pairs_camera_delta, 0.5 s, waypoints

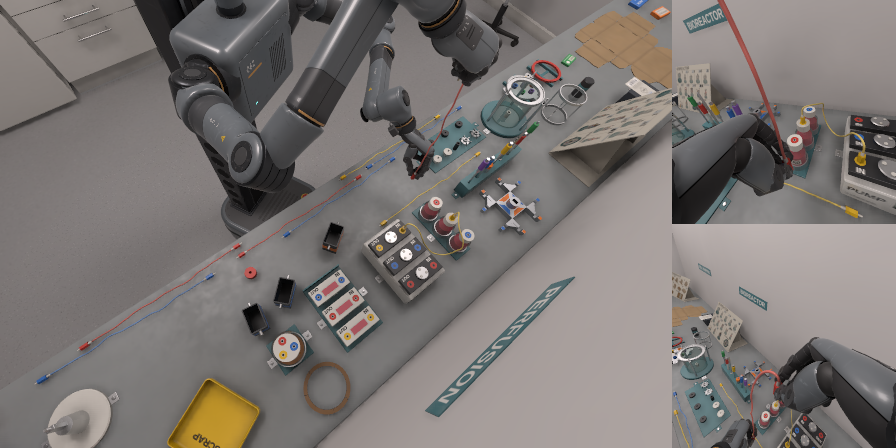R 231 -284 580, 13 2 99, 89 44 -13, 0, tips 17 42 123, 25 62 127, 6 38 117, -14 43 56. L 238 -157 977, -11 75 65, -99 -16 2, 0, tips 15 -40 121, 25 -59 125, 6 -43 120, -13 -40 60. Base. Camera 1780, 6 -40 -92

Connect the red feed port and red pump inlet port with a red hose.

R: position x=-15 y=+41 z=+26 rotation rx=-0.6 ry=+1.7 rz=+3.9 thumb thumb_x=+7 thumb_y=+41 thumb_z=-25 index index_x=-3 index_y=-42 index_z=-24 middle middle_x=+0 middle_y=-8 middle_z=-6 ring ring_x=+0 ring_y=+0 ring_z=+0 | L: position x=+23 y=+0 z=-23 rotation rx=+0.0 ry=+4.4 rz=+7.9 thumb thumb_x=+10 thumb_y=-42 thumb_z=-27 index index_x=-3 index_y=+34 index_z=-17 middle middle_x=+0 middle_y=+17 middle_z=-12 ring ring_x=+0 ring_y=-1 ring_z=-3 | base forward=+0 left=+0 turn_left=+0.0
